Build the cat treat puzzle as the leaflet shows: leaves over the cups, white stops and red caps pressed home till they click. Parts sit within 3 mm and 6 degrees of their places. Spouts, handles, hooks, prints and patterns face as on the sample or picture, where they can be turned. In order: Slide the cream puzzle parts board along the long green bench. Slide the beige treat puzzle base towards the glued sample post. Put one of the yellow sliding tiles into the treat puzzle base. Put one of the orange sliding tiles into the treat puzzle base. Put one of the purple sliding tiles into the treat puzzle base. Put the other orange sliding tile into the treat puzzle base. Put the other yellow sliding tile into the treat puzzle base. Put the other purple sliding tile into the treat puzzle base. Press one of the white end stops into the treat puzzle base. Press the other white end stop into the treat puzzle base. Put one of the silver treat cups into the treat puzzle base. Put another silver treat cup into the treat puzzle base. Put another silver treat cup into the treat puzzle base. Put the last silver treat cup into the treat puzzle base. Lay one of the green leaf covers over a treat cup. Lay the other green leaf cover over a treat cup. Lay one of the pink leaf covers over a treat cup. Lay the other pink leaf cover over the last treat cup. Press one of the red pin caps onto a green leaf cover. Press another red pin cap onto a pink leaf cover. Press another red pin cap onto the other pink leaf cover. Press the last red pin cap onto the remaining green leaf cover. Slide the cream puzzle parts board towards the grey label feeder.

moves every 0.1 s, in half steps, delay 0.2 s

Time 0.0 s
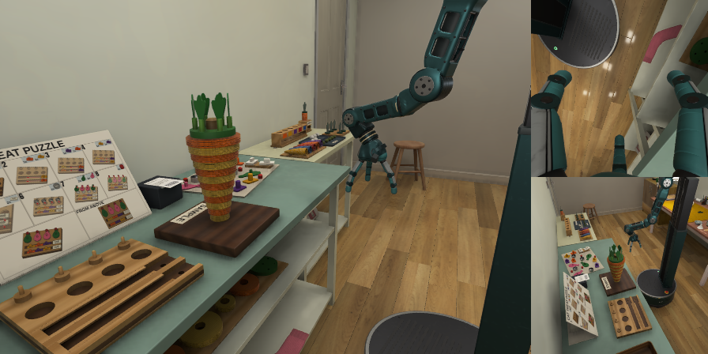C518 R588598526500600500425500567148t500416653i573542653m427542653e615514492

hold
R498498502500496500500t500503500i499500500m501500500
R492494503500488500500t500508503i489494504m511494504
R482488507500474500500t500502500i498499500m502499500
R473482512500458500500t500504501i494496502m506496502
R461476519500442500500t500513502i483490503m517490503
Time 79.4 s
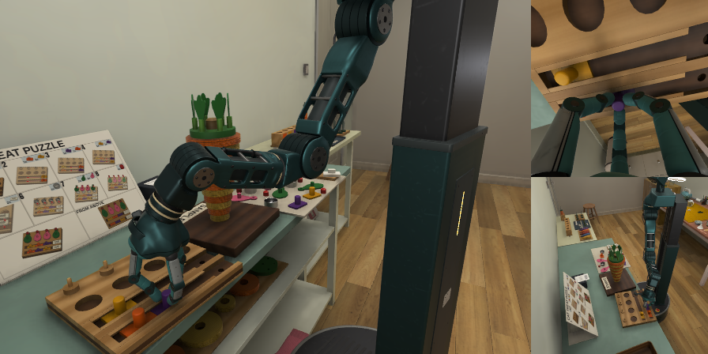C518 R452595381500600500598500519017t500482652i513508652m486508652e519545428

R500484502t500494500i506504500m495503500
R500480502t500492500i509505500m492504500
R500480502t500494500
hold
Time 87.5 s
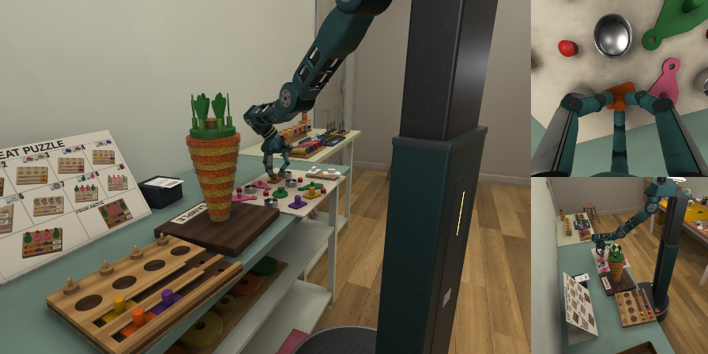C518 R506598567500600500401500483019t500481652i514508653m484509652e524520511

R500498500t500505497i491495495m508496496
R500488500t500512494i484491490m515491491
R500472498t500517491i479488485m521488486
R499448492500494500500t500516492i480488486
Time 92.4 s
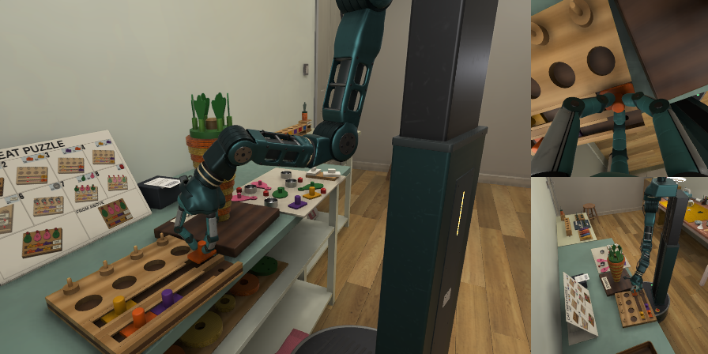C518 R462592419489599507599510511013t500484651i511507652m487508651e542542452

R496508502491500487500i482487488m518487488
R492510505489500483500i482487488m518487488
R492510503489500485500i482487488m518486488
R487506493493500490500i482487488m518486488
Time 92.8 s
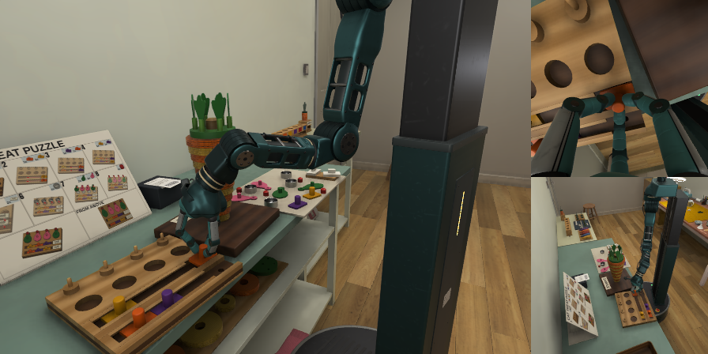C518 R462594419494600504599506511013t500484651i511507652m487508651e539542452

R485502481i482487488m518486488
R475500464i482487488m518486488
R465498450i482487488m518486488
R456498441i482487488m518486488
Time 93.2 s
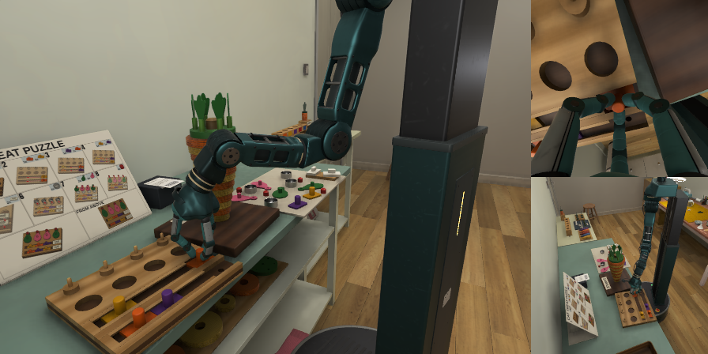C518 R460595417500600500599500511013t500484651i511507652m487508651e534540449

R454500435i482487488m518486488
R453500433i482487488m518486488
R453498433i482487488m518486488
R458498439i482487488m518486488
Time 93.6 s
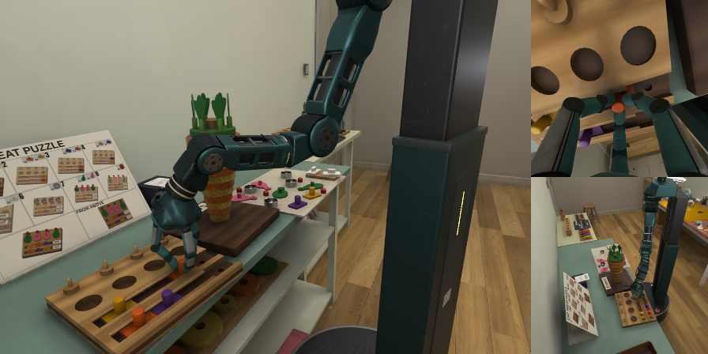C518 R451596404500600501599500511013t500484651i511507652m487508651e522534440

R464498448i482487488m518486488
R473500464i482487488m518486488
R484500477i482487488m518486488
R493500490i482487488m518486488
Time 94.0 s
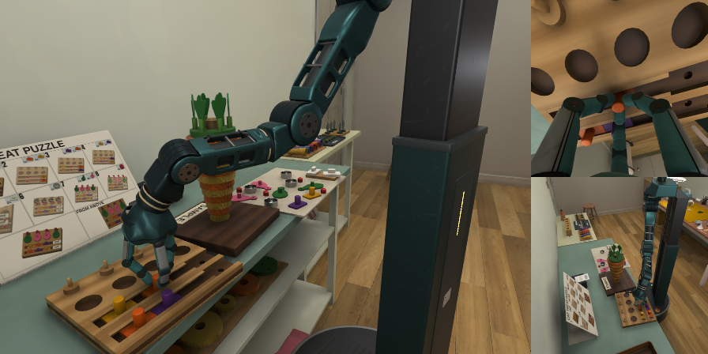C518 R442595392500600501599500511013t500484651i511507652m487508651e512525430

Ri482486488m518486488
Ri482486488m518486488
R500500500i482486488m518486488
Ri482486488m518486488
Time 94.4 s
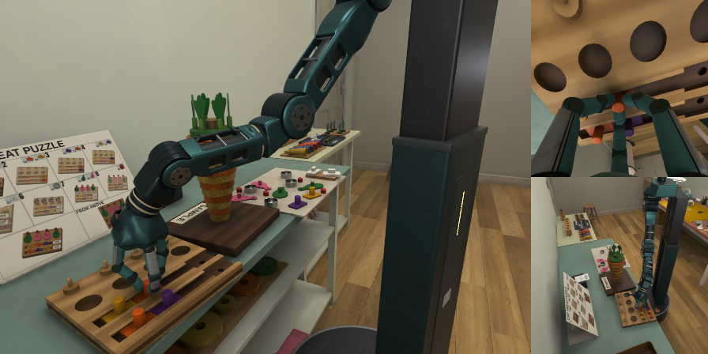C518 R441595390500600500599500511013t500484651i511507652m487508651e511523429

Ri482486488m518486488
Rt500512494i486489491m514489491
Rt500504498i495496497m505496497
R500502500t500499500i501500500m499500500
R500500500t500499500
R500494500t500498500i501501500m499501500
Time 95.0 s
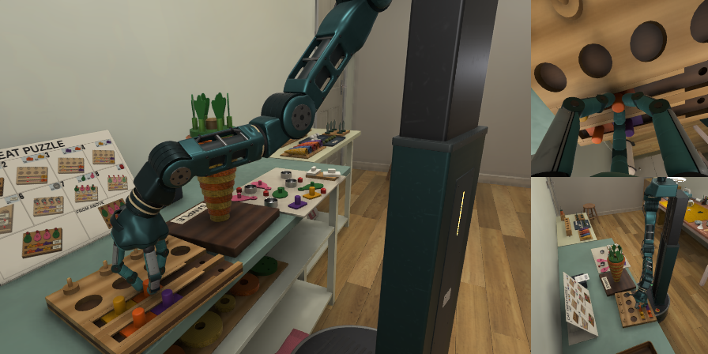C518 R441595390500600500599500511015t500483652i512507652m486508652e511523429

R500484500t500498500i502501500m498501500
R502472502t500494500i506504500m495503500
R511452509500506500500t500492500i509505500m493504500
R525438520500514500500t500495500
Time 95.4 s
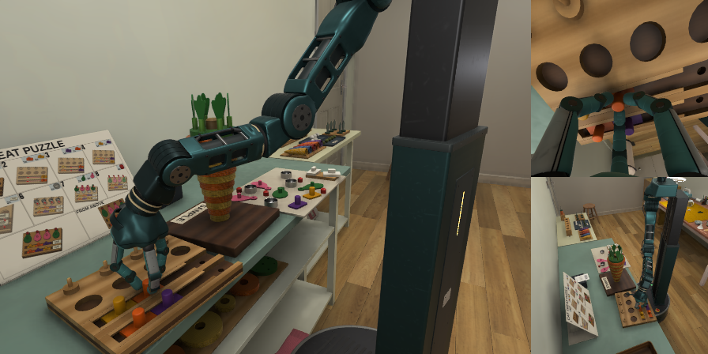C518 R441593390500600500599500511020t500480652i514508652m484509652e512524430

R551448539500526500500i505503500
R572472555500536498500t500500501
R585490566500542498500
R585498572500544498500
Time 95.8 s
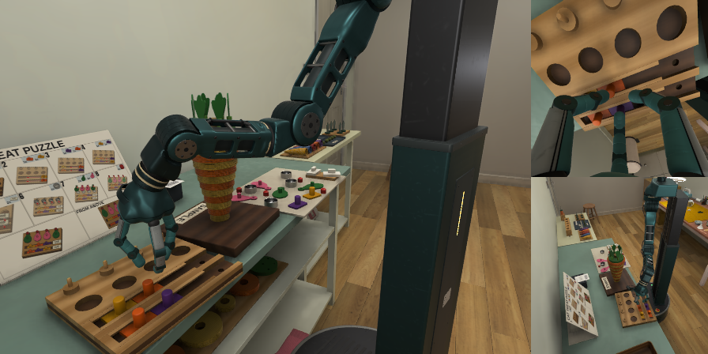C518 R448583396499600500600501498035t500474652i522513652m478513652e521532435

R585502576502542498500
R583502579502540498500
R582502581502538500500
R580502583502538500500
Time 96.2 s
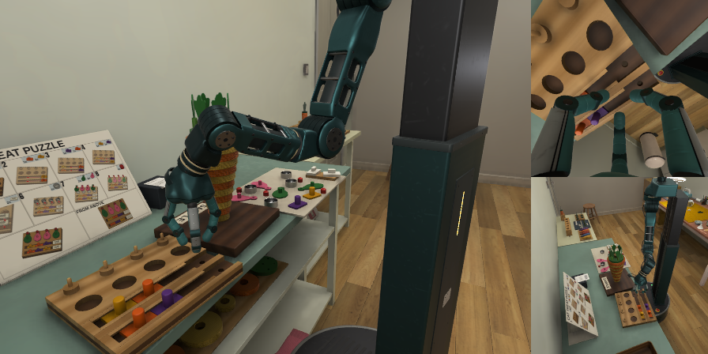C518 R465582410500600499595500468036t500474653i523513652m478513652e535540445

R574502587502536498500
R570502589500534498500
R566502594500532498500
R561502596502530498500
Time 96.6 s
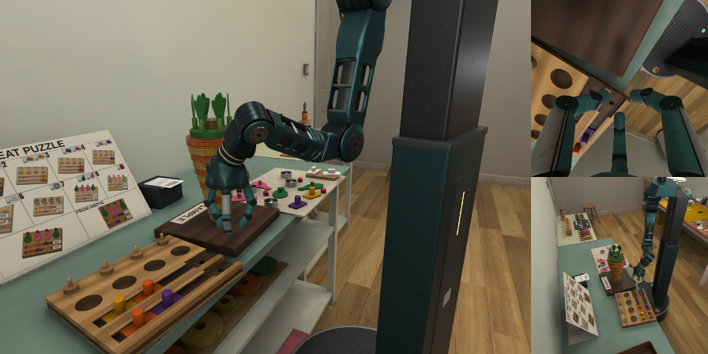C518 R481582428499600500583500445036t500474653i523513652m477513652e550544457

R553500599502530500500
R547500601502530500500
R537500606502528500500
R527502608502524498500
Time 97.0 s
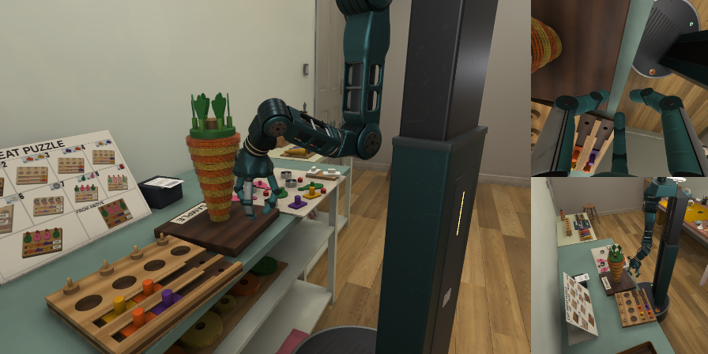C518 R493582448499600499569500428036t500474653i523513652m477513652e564544465

R515502609502518498500
R504500612502514500500
R492500613502508500500
R481500610502504500500
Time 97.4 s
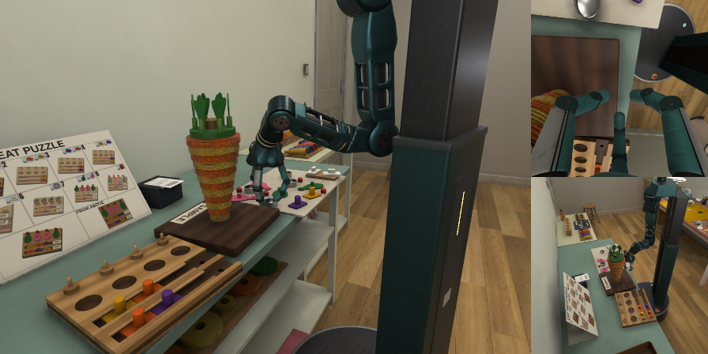C518 R498582471500600499556499417036t500474653i523513652m477513652e571543463

R473500604502500502500
R472500592502498502500
R477500568502496500500
R485500541
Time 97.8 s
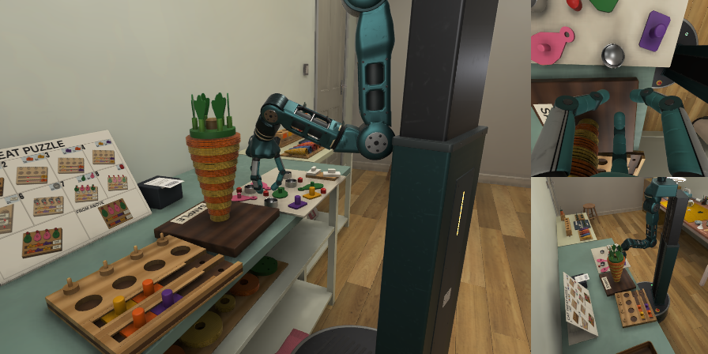C518 R495582492500600499554499416036t500474653i523513652m477513652e564544459

R493500518
R498500506
hold
hold
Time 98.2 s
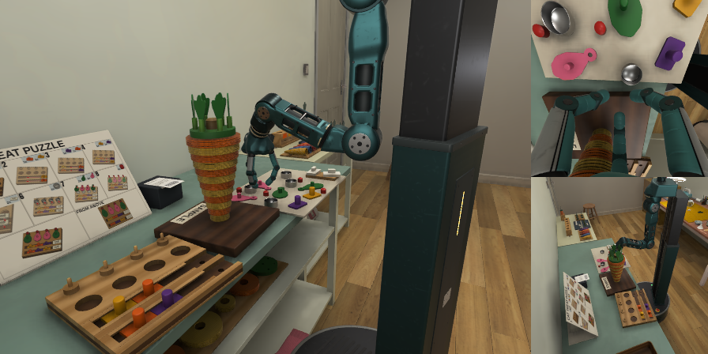C518 R492582500500600500555499417036t500474653i523513652m477513652e560544460

hold
hold
R498500500
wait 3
B500500498
B500500490
B500500478
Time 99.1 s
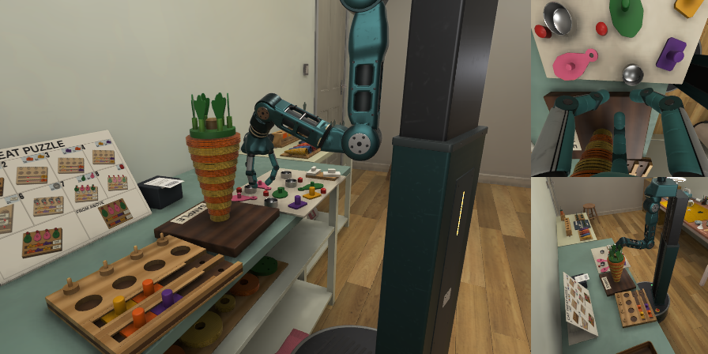C518 R492582500500600500555500417036t500474653i523513652m477513652e560544461

B499500464
B499500454
B499500444
R502498502 B499500435
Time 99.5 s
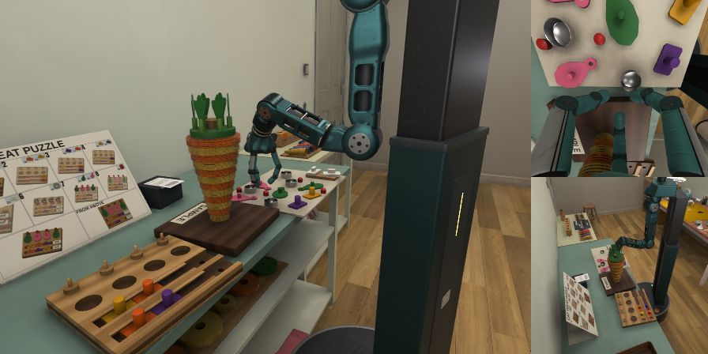C518 R496582506500600500549500413036t500474653i523513652m477513652e561544461

B499500428
B499500423
B499500420
B498500418
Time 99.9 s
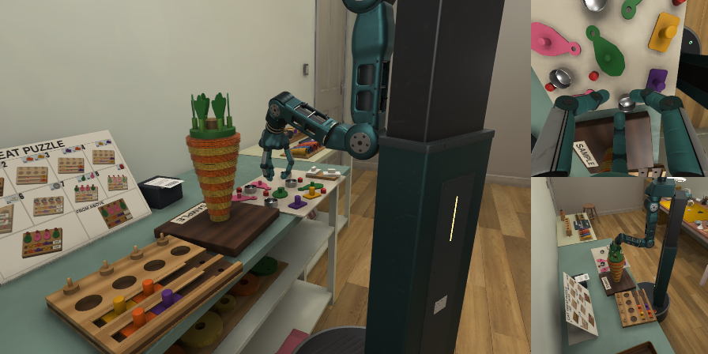C518 R509582519500600500532500405036t500474653i523513652m477513652e564544463

B498500418
B498500421
B499500425
B499500430
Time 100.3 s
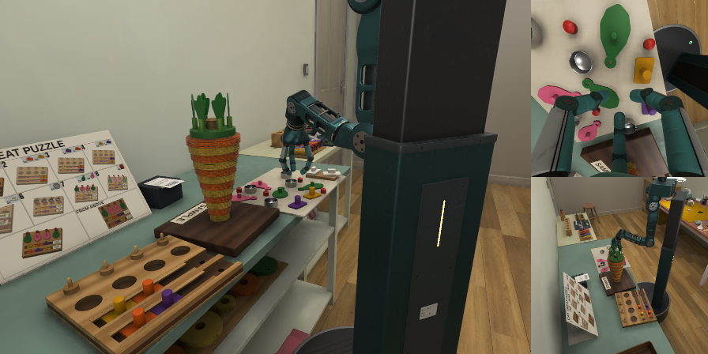C518 R528582531500600500509500400036t500474653i523513652m477513652e568544463

B499500438
B499500447
B499500458
B499500469
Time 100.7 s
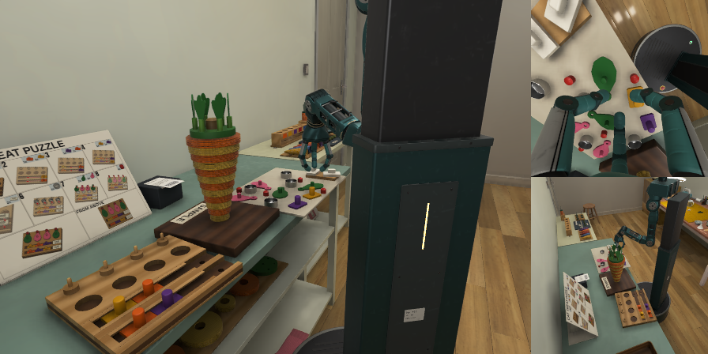C518 R545582537500600500489500401036t500474653i523513652m477513652e572544463

R498500500 B500500481
hold
R498502500
hold
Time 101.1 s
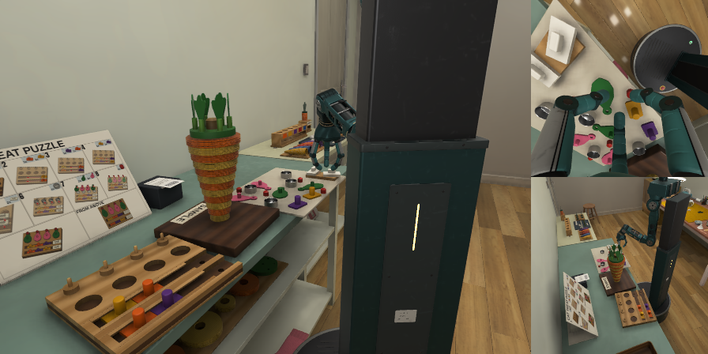C518 R552582539500600500481500402036t500474653i523513652m477513652e573544463

hold
hold
R500498500
hold
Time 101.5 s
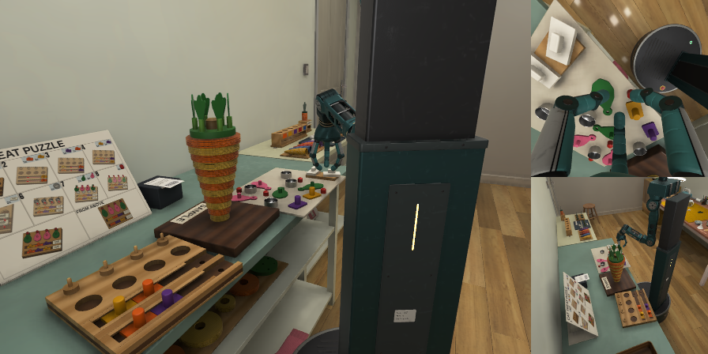C518 R552582539500600500481500402036t500474653i523513652m477513652e573544463

hold
hold
R496500494500504500500
R487500487500512500500
R474500474500522500500
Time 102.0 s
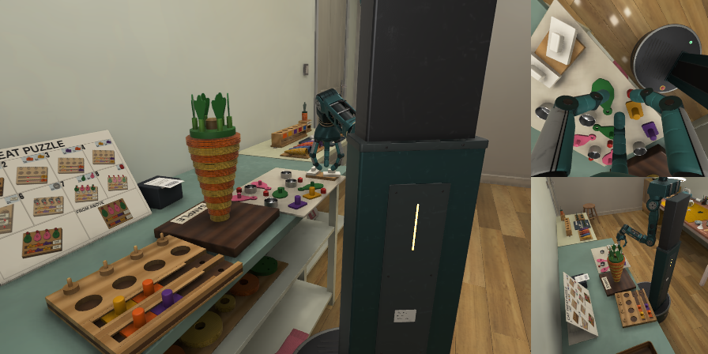C518 R552582538500600500480500402036t500474653i523513652m477513652e573544463

R463502460500532500500
R452506447500542500500
R446514442500550500500
R453526451500544500500
